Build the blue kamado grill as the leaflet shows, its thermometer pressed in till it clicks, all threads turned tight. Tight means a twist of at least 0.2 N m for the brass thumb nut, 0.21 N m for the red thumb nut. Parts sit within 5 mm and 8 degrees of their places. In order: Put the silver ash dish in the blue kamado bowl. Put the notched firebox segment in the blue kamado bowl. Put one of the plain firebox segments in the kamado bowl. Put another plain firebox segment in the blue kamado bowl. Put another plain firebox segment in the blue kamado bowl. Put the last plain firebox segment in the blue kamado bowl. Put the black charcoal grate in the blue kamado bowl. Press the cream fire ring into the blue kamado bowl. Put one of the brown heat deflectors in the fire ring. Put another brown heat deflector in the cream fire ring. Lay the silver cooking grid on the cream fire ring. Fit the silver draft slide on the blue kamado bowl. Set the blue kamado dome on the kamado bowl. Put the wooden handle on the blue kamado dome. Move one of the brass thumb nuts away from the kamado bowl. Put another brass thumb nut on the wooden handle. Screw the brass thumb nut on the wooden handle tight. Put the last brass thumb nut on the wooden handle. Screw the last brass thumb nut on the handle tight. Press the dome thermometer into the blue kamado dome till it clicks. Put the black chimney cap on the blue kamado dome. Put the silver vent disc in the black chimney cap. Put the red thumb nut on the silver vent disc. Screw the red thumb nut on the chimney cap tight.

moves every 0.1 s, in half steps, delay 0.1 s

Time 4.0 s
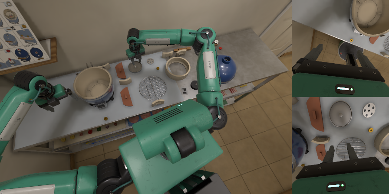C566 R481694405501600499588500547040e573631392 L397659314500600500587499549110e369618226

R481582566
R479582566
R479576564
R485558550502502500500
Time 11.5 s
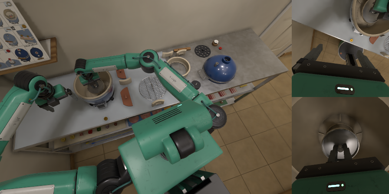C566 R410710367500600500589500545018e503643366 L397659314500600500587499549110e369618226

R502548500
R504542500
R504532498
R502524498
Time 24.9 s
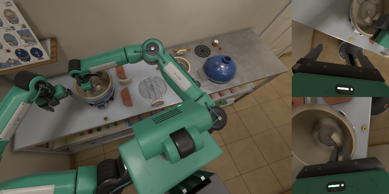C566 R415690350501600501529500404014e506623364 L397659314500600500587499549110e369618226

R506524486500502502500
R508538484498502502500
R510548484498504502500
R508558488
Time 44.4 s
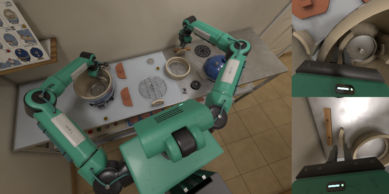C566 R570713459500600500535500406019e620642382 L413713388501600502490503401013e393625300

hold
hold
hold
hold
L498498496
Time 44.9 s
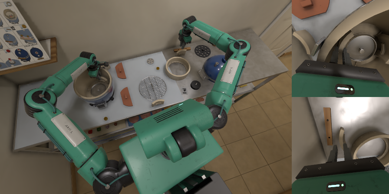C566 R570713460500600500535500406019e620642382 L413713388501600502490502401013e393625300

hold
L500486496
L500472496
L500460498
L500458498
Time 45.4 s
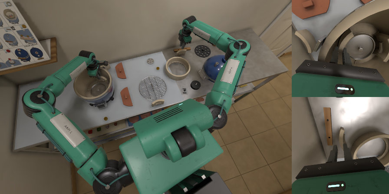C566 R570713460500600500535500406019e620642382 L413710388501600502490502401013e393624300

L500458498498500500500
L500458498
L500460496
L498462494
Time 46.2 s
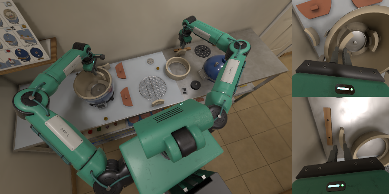C566 R570713460500600500535500406019e620642382 L412694386501600502490502401013e393617296

L496474488
hold
L500496496
hold
hold
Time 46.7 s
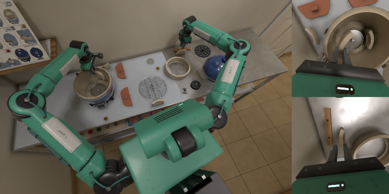C566 R570713460500600500535500406019e620642382 L412690384502600501489501401013e392614293

L500506500
L502518506500502500500
L502534512
L504546516500502500500
L504554510500502500500
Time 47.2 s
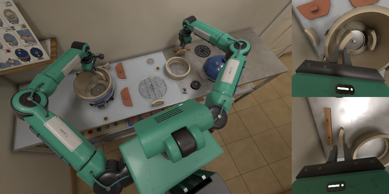C566 R570713459500600500535500406019e620642382 L412694386502600501488501401013e393617296

L500558502
L498556498e502528516
L498554494
L500542494
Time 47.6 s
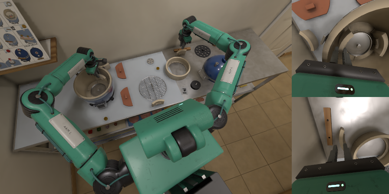C566 R570714460500600500535500406019e620642382 L413705388501600501487501401013e393623299

L500530492
L498514494
L498504494
hold
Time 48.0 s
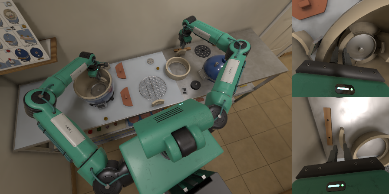C566 R570713460500600500535500406019e620642382 L413713387502600501488501401013e393626300

L498504496
R498496498500500500515
hold
hold
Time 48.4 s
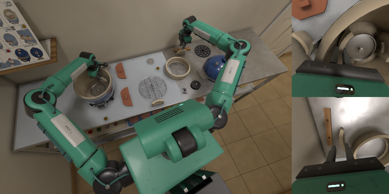C566 R570713459500600500535500406034e619642382 L413713387502600501488501401013e393626300

hold
hold
R500510496
R500526494
R500540494
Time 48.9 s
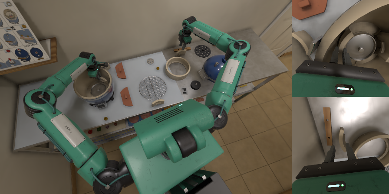C566 R570715459500600500535500406034e619643382 L413713387502600501488502401013e393626300

R500544496500498500500
R498536496
R498522496
hold
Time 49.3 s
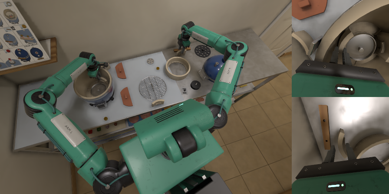C566 R570723459500600500536500407034e619646382 L413713387502600501488501401013e393626300

R500500498
hold
hold
L500498498500500500500
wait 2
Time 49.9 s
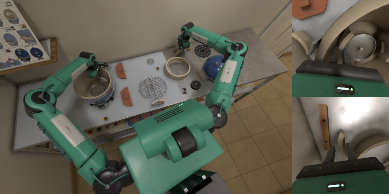C566 R570725459500600500536500407034e619646382 L413713387502600501488501401013e393626300

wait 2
R498498496502500500466 L498498496500500500510
L498498496500500500506
R500496498
R500496498
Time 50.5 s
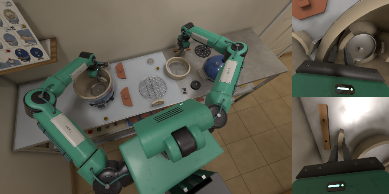C566 R570725459500600500536500407016e619646382 L413713387501600501488501401023e393626300

R498488496 L500492496
R496472494498502500500 L500478496
R488446488498510500500 L500456490
R472418478500518500500 L498436482500502500500
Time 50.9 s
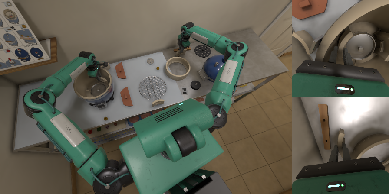C566 R570724459500600500536500407014e620646382 L413713387501600501488501401019e393625300

R462400471502524500500 L498422466500504500500
R458394469500528500500 L497412446500506500500
R456396469500528500500e484458502 L497410434500508500500
R456398471500528500500 L497414428500508500500
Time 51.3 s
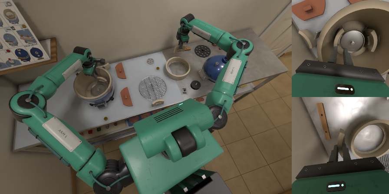C566 R562704454500600500519500402014e621639381 L412696380501600501485501401019e390616292

R454404469500528500500 L497424424498508500500
R450412465500528500500 L497434418498508500500
R443422461500528500500 L495450410500508500500e477470424
R439432457500528500500 L495466398500508500500
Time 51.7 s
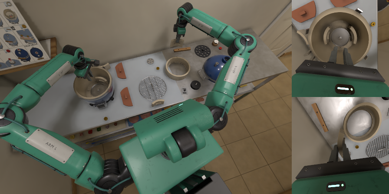C566 R552684448500600500498500400014e618631380 L412680365501600501479501402019e385607276

R431446453500528500500 L495488392498508500500
R425460449498528500500e462472509 L495512390498508500500
R417472447500528500500e456470509 L495534398498508500500e461532423
R413482443500528500500e454474511 L495548410498506500500e459550437
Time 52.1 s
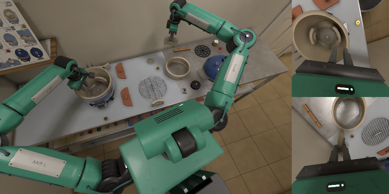C566 R538672438500600500477500403014e612625381 L411677343501600501473501404019e378604256

R409490439500528500500e448478513 L495564422498506502500
R407496437500528500500e444480513 L495576430500508502500e467560456
R409498437500528500500e440480513 L497584432500508500500e467572458
R407496437500528502500e434478511 L497588434500508500500e473568460
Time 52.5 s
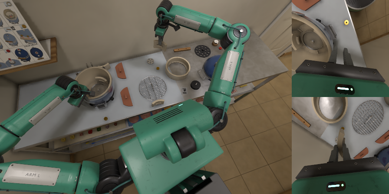C566 R519670426500600500457501410014e602619383 L410690326500600500468500405019e370615243

R407496437500528502500e430478509 L497578442e480566466
R407496437500528502500e424480507 L499554460498504500500e484552478
R407498437500528500500e420480505 L500528478
R409498439500528500500e416480501 L502510492
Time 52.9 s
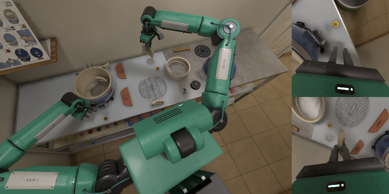C566 R498670413500600500439500420014e588614385 L409706314500600500464500407019e365629235

R409498439500530500500e416482497
R409498439500530502500e414484495
R409498437500528502500e412484491
R409498437500528500500e410486485 L502498498
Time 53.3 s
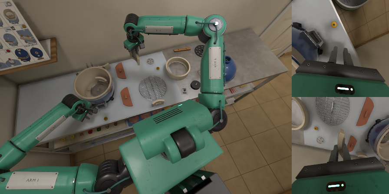C566 R478670400500600500424500436014e570610384 L409708313500600499463499407019e365630234

R409498437500528500500e406490481
R409498439500528502500e406492477
R409496439500528502500e408494473
R411496439500528502500e406496469
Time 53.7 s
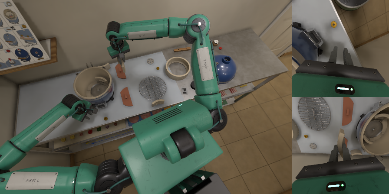C566 R458671387500600500412501453014e551607380 L409708313500600499463499407019e365630234

R415500441500526500500e410500465
R423504447500524500500
R429510451500526502500
R433518453500528502500
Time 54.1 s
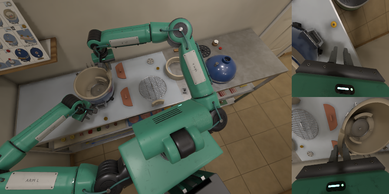C566 R439671375501600500404501471014e532606373 L409708313500600499463499407019e365630234

R446542463500528502500
R464572474500530500500
R484580488500526500500
R496560496500518502500
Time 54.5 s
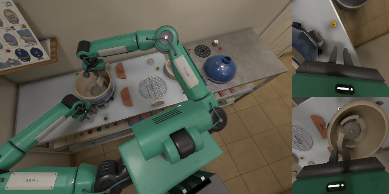C566 R426681366501600500400501493014e519611368 L409708313500600499463500407019e365630234

R502532498500510502500
hold
R504498498
hold
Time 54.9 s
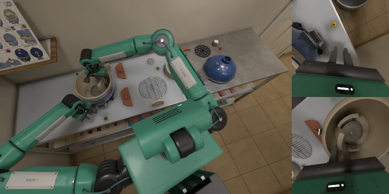C566 R426690366500600500400500502014e517614369 L409708313500600499463499407019e365630234

hold
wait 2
R506498502 L506498500
R508498502
hold
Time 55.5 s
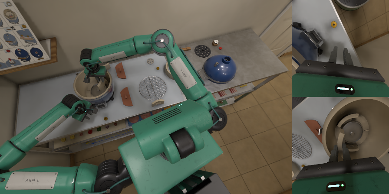C566 R426690366500600500400500502014e517614369 L409708313500600499463499407019e365630235

hold
L502498500
hold
R506504500
R514518502
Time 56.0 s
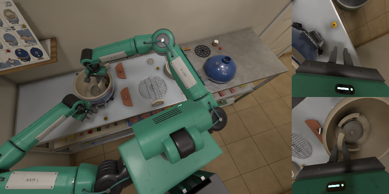C566 R426690366500600500400500502014e518614369 L409708313500600499463499407019e365630235

R520532502498498500500
R522542502
R518552502
R510560500
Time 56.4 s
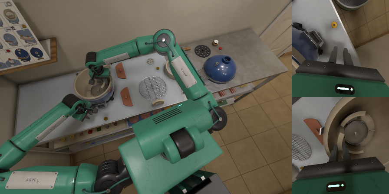C566 R430698367500600499400500501014e519616371 L410708313500600499463499407019e365630235

R504560498
R502558498e482530500
R500546498
R498532500
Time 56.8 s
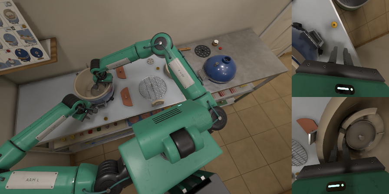C566 R430712367500600499400500501014e518622373 L409708313500600499463499407019e365630235

R500516500
hold
hold
R502500500500500500510 L502498500500500502515
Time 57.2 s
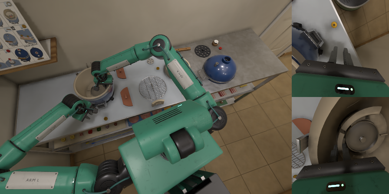C566 R430715367500600500400500501014e516625373 L410708313500600499463500407019e365630235

R502500500500500500505
hold
hold
hold
R502486498
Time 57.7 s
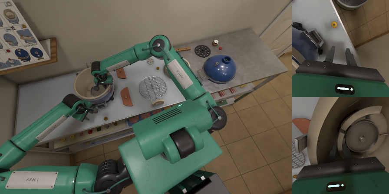C566 R429715367500600500400500501019e516625373 L409708313499600499463499407034e365630235

R502470498
R504454498
R504444500500504500500
R504442500500508500500
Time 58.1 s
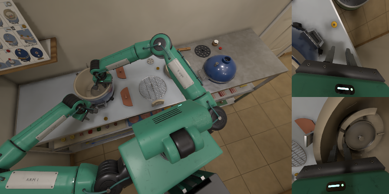C566 R429710367500600500400500501019e517622372 L409708313499600499463499407034e365630235

R502448498500510500500
R502452498500510500500
R502452498500512500500
R506452500500512500500
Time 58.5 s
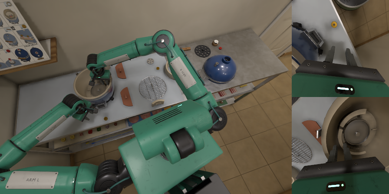C566 R429700367500600500400500506019e519616371 L410708313499600499463499407034e365630235

R508456502500512500500 L504498498
R514460506500512500500 L520496504502510500500
R520464508500510500500 L542494511500526500500
R530466514500510500500 L568490521500542500500
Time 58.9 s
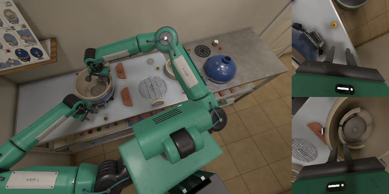C566 R430690367500600500401500516019e521612370 L411708313500600500461500408034e365629236

R542470521500512500500 L588490527500554500500
R554476527500512500500 L602488529500560500500e523472598
R566478533500512500500 L606490531500564500500e531472606
R579484541500514500500 L606490531500564498500e537478606
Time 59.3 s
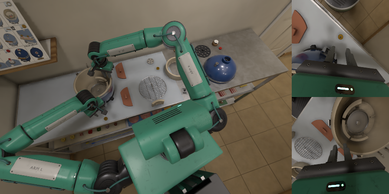C566 R438683372500600500403500524019e530607372 L428706319499600500430499429034e368625253

R591490547500512500500 L604492529500562498500
R597496551500512500500 L600494529500560498500
R601498553500512500500e588492521 L596498529500560500500
R601498553500512500500e588494515 L596498529500558500500
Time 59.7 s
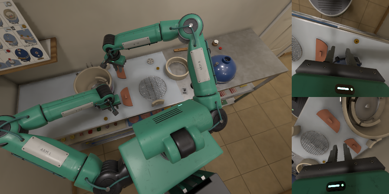C566 R457682382500600500406500534019e547603377 L450705325500600500405499468034e377621275

R603498553500512500500 L598498527500558498500
R603498553500512500500 L598498527500560498500
R601498553500512498500 L594502527500558500500e567508583
R601496553500512498500 L596506527502558500500e571508579
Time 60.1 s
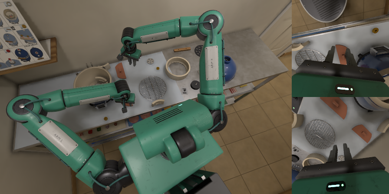C566 R478682393499600500409500542019e568602380 L470705331500600499401500512034e390621295

R601498553500512500500 L598508527502562498500e575516575
R601498553500512500500e588530505 L600512527500564498500
R599498551502512498500e586542505 L600516529500564500500
R599498551500512498500e580536499 L600520529500562500500
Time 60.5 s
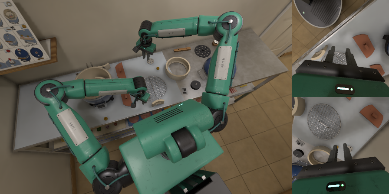C566 R497681404499600499413500549019e588606381 L489707336499600500413500550034e407623311

R599496553500512500500e580542497 L598520527500562498500
R599496553502512500500e578546495 L578516521500550498500
R599498551502512498500 L552512513502534498500
R597496551500512498500 L526506506502518498500
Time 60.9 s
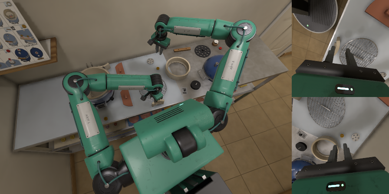C566 R522681417499600500418500558019e607615380 L512712343499600499448500585034e425630323

R597496549500512500500e560540485
R599498551500512500500e556546487 L500498498500502500500
R599502551500512498500
R597508551502512498500
